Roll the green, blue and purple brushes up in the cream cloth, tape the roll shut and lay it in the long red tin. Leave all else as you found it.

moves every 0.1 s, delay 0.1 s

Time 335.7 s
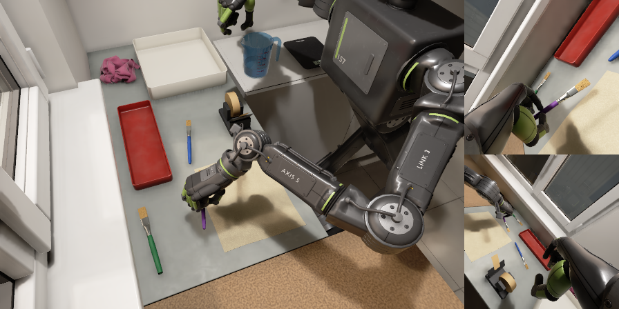C550 R505610447493600495422491438020t517522606i517572608m506543574r490540566l478539559e518595534 L484672354494597478599509512001t518466606i519445607m507456566r490458559l478459554e569626315

L538509515499484504500t500495498m500500498r500499498
L534510513499486503500i501506496l500500499
L526509510499490502500m500499499
L518507507499493501500
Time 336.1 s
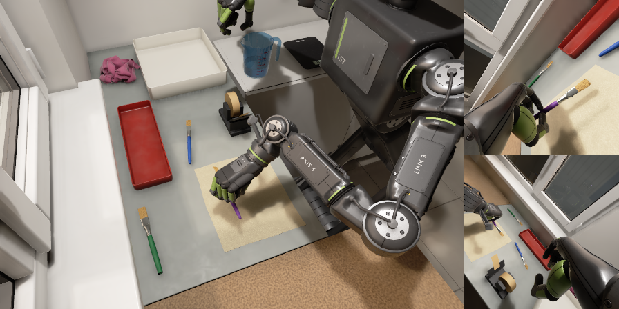C550 R505610447493600495422491438020t517522606i517572608m506543574r490540566l478539559e518595534 L500675360493597476593516534000t518466606i519445608m507456564r490457557l478458552e571633316

L509503503t500496498i501505497
L504501501500499500500t500498499i501503498
Lt500499499m500501501r500501501l501500501
Lm500501502r500501502l501501502
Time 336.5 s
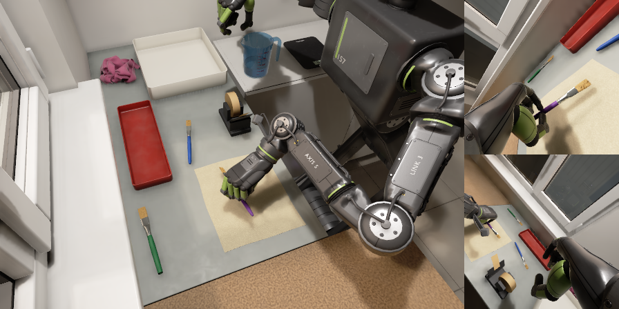C550 R505610447493600495422491438020t517522606i517572608m506543574r490540566l478539559e518595534 L505677362493596475590517540001t518466606i519445608m507455563r490457556l478459551e571636318

Lm500501503
Lt499499500r500500502
L500503500500499500500e498499501
L500511500500497500500e497503504
